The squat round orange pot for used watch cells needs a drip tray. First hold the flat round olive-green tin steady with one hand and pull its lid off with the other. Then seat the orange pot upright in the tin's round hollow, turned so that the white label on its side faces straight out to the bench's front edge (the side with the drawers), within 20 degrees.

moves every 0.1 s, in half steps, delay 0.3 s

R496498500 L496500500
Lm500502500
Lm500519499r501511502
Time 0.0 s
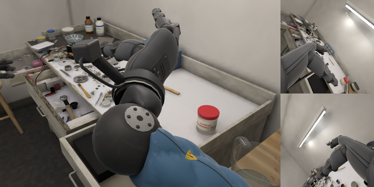C531 R495534349454502589585472544096t517487622i529606624m506607625r482607621e551576257 L403576397599511510511493401096t517513622i529394624m506393625r482393621e363638329

R496500501 Lm500544486r504542495
Li500501500m500554464r505563468
Lm500540458r503550450
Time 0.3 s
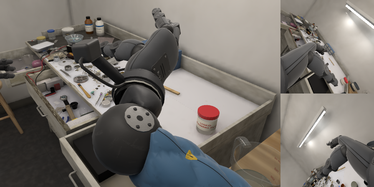C531 R495534349454502589585473544096t517487622i529606624m506607625r482607621e551576257 L403576397599511510511493401096t517513622i529394624m506395625r482393621e363638329

Lm500517470r501522458
hold
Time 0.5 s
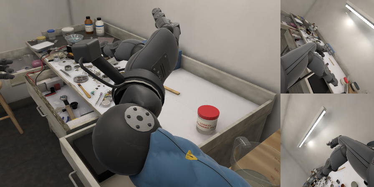C531 R495534349454502589585473544096t517487622i529606624m506607625r482607621e551576257 L403576397599511510511493401085t517513622i529394624m506428616r485424620e363638329

Lm500501494r500501493
Li500501501m500500496r500499495
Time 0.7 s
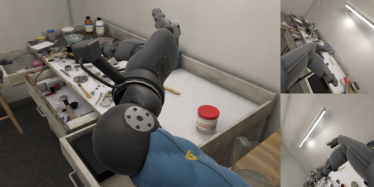C531 R495534349454502589585473544096t517487622i529606624m506607625r482607621e551576257 L403576397599511510511493401073t517513622i529395624m506452591r487457591e363638329

R498508502500502500500t500506502i499494501m500494500r501494500 L507510509496498500500t500494502i499510502m500500497
R500522504500504502500t500511502i499489501m500488500r501488500 L523526523488498499500t500489502
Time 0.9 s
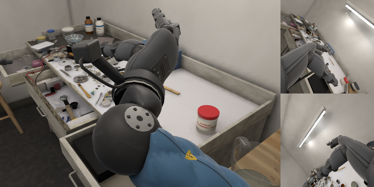C531 R495534349454502589585473544096t517487622i529606624m506607625r482607621e551576257 L403576397599511510511493401071t517513622i529395624m506456579r487460572e363638329

R503538508499506506500t500512501i499493501m500488500r501489500 L542542533482498500500t500489501i499506500
R505550511497506508500t500505500i500495500m500495500r500496500e495542495 L558552539478496501500t500495500i500503499
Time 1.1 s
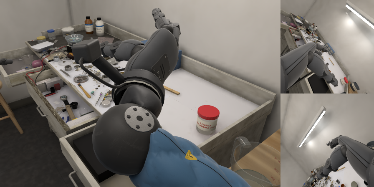C531 R495534349454502589585473544096t517487622i529606624m506607625r482607621e551576257 L403576397599511510511493401071t517513622i529395624m506456576r487461569e363638329

R505556511497508508500t500503500i500496500m500497500r500497500e495544493 L566556538475498505500t500501500i500499500
R507558511499510508500t500502500i500497500e491548493 L572554535475500507500t500494501i500508501m500500499r500500499
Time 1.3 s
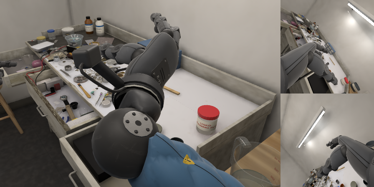C531 R496537349456501590587474543085t517496624i528597625m506598625r483598621e550580258 L407580401599511511512487402058t517505624i528405625m506456575r487459567e365638329

R504558513499508510500t500509501i500495501m500496500e489548493 L575554531477500509500t500498500i500502500m500501500
R504558513497508510500t500502500i500499500m500499500e489548493 L577554528480502512500m500501500
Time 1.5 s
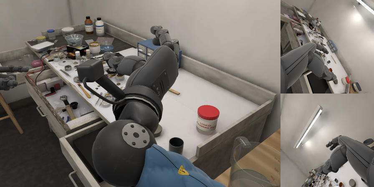C531 R497544351459501591588477541079t517499624i528595625m506595625r483595621e549585258 L415586405599513510513478403055t517502624i528406625m506456575r487459567e366639331

R506558513497508508500t500498500i500501500e487546492 L580550524482504512500
R504556513497508508500t500496499e487544490 L582548520482504514500
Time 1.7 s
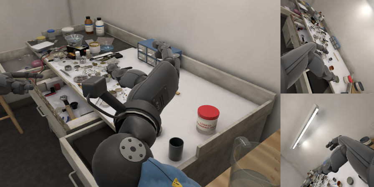C531 R498550352462500592591480537076t517501624i528593625m506594625r483593621e548590258 L423592409598517508513470406051t517500624i528409626m506456575r487459567e367638334

R504558513497508508500e485542490 L584548518484504518500m500499500
R504558513499508508500e485542490 L585546516486506518500
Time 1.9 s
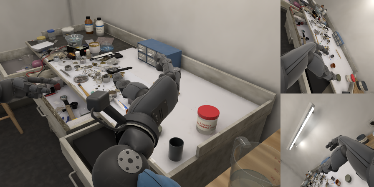C531 R499555353464500593592483535070t517504624i528591625m506592625r483593621e547593258 L430597411598521506513465407051t517500624i528408625m506457575r487459566e367638336

R504558513499508510500e485540490 L587544513487508521500
R506556513497508510500e483536490 L588542509491508523500e548484572
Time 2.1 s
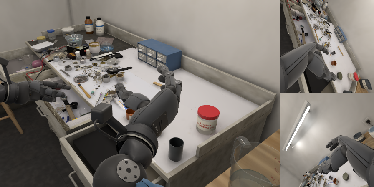C531 R501563355468500595594487532075t517501624i528593625m506593625r483593621e544600257 L442604414596528502514458410052t517500624i528407625m506457575r487459566e370637345

R506556513497510508500e483534490 L588540507493508523500
R504556513499510508500e477542491 L590538503495510526500
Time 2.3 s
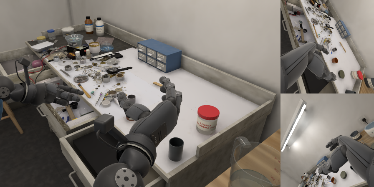C531 R501568356470499595595490530075t517501623i528593625m506593625r483593621e543602257 L450608415595533499514455412052t517500624i528407625m506456575r487459566e371637349

R504556515499508508500e465556488 L593532499499510528500
R504556515497508508500e465552488 L593524495502510531500
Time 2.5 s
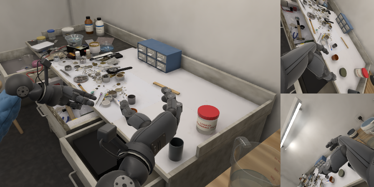C531 R503575357473499596596494527076t517501623i528593625m506593625r483593621e541606256 L460613416591541494516453413053t517500624i528407625m506456575r487459566e376635356

R506556515497508508500 L592514491506512531500
R504556515499508510500e463544489 L588508489510510531500
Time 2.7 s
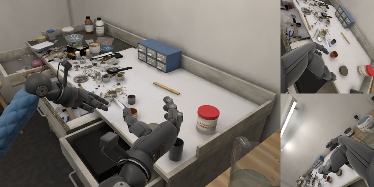C531 R504581359477498597597497523076t517500623i528593625m506593625r483593621e538611255 L470618416586549490517453413053t517500624i528407625m506456575r487459566e382633364

R504556517499508510500e459546491 L578506487512508530500
R504556517497508508500e467532494 L568508488517508528500
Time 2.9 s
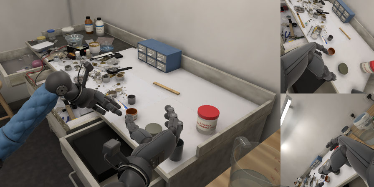C531 R505588360480499598598500520076t517500623i528593625m506593625r483593621e534617254 L481621415580559487519456412053t517500624i528407625m506456575r487459566e390629371

R504554519497508508500e464530496 L557514493519508528500
R504554521497510508500e454534496 L547520494521506527500
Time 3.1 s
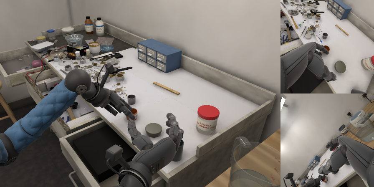C531 R506594362483499598598504517076t517500623i528593625m506593625r483593621e530622254 L491623414571569486520461410053t517500624i528407625m506456575r487459566e400626377

R502550520499508508500 L535522496521504523500
R500540520499506506500 L523520497520504519500
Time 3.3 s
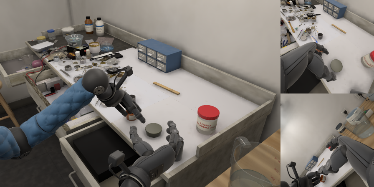C531 R507601364486499599599507514076t517500623i528593625m506593625r483593621e525626253 L499624413562578489521470407053t517500624i528407625m506456575r487459566e409623380

R498530518 L512518497514502514500
R498520516e487506504 L504516499511500507500
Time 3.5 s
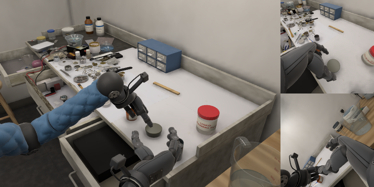C531 R508607367489500599599511511076t517500623i528593625m506593625r483593621e520630253 L504627412553585494522480405053t517500624i528407625m506456575r487459566e416621381

R497508510e490504503 L500510498508500503500
hold
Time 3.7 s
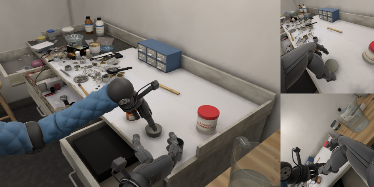C531 R508612369492499600599513508076t517500623i528593625m506593625r483593621e517632253 L507629412546589500522489403053t517500624i528407625m506456575r487459566e419620380

hold
R498500500
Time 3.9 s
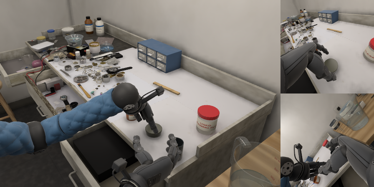C531 R508615371492500600599513508076t517500623i528593625m506593625r483593621e514633254 L508632412542590505522495403053t517500624i528407625m506456575r487459566e420620380

L498498500
hold
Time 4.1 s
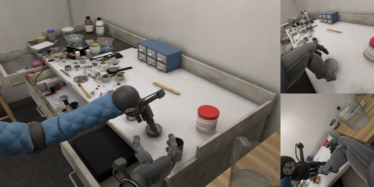C531 R508615371492500600599513508076t517500623i528593625m506593625r483593621e514633254 L508632412542590505522496403053t517500624i528407625m506456575r487459566e420620380

hold
R494498501 L494498499
hold
R496498500 L496498501
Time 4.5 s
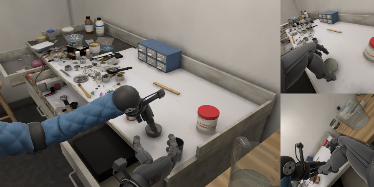C531 R508615371492500600599513508076t517500623i528593625m506593625r483593621e514633254 L508632412542590505522495403053t517500624i528407625m506456575r487459566e420620380

hold
hold
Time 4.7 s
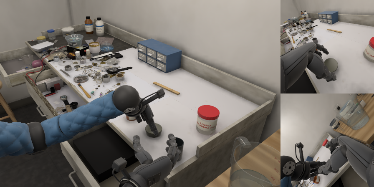C531 R508615371492500600599513508076t517500623i528593625m506593625r483593621e514633254 L508632412542590505522495403053t517500624i528407625m506456575r487459566e420620380

hold
L498504500
L498508502
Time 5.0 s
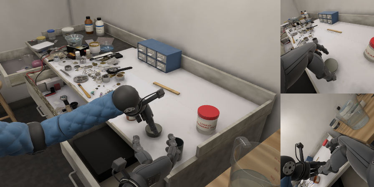C531 R508615371492500600599513508076t517500623i528593625m506593625r483593621e514633254 L508632412542590505522495403053t517500624i528407625m506456575r487459566e420620380

L498510502
L498510502
L498510502
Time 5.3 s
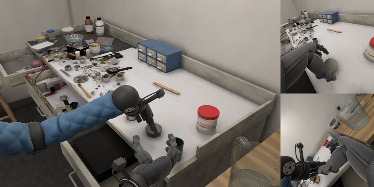C531 R508615371492500600599513508076t517500623i528593625m506593625r483593621e514633254 L508632412542590505522495403053t517500624i528407625m506456575r487459566e420620380

L498510500
L498510500
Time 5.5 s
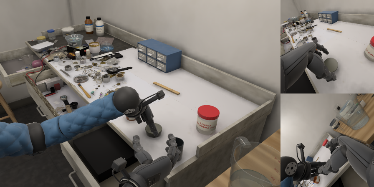C531 R508615371492500600599513508076t517500623i528593625m506593625r483593621e514633254 L508633413542590505522495403053t517500624i528407625m506456575r487459566e420620380

L498510500
L496510500
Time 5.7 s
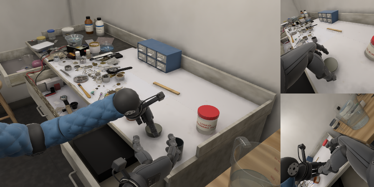C531 R508615371492500600599513508076t517500623i528593625m506593625r483593621e514633254 L508635413542590505522495403053t517500624i528407625m506456575r487459566e420621379

L496510500
L498510502
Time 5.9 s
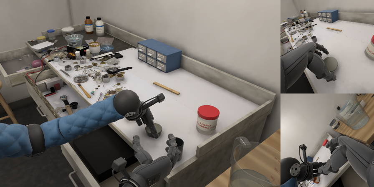C531 R508615371492500600599513508076t517500623i528593625m506593625r483593621e514633254 L508636413542590505522495403053t517500624i528407625m506456575r487459566e419622379

L498510500
L496510500
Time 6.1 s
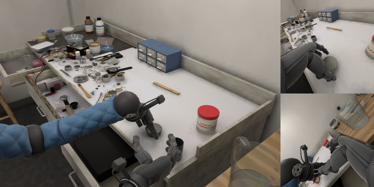C531 R508615371492500600599513508076t517500623i528593625m506593625r483593621e514633254 L508637413542590505522495403053t517500624i528407625m506456575r487459566e419622379

L496508500
L496510501
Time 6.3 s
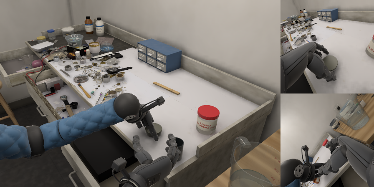C531 R508615371492500600599513508076t517500623i528593625m506593625r483593621e514633254 L509639413542590505522495403053t517500624i528407625m506456575r487459566e419622378

L498510500
L498498500
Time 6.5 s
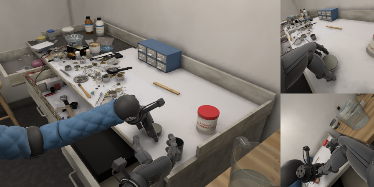C531 R508615371492500600599513508076t517500623i528593625m506593625r483593621e514633254 L508640413542590505522495403053t517500624i528407625m506456575r487459566e419623378

hold
hold
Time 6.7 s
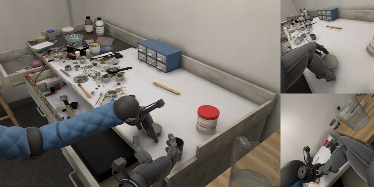C531 R508615371492500600599513508076t517500623i528593625m506593625r483593621e514633254 L508640413543590505522495403053t517501624i528407625m506456575r487459566e418623378

hold
hold
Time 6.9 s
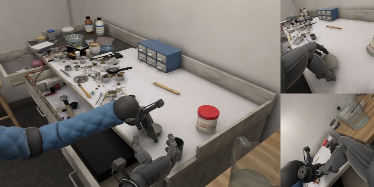C531 R508615371492500600599513508076t517500623i528593625m506593625r483593621e514633254 L508640413543590505522495403053t517501624i528407625m506456575r487459566e418623378

hold
L496492500
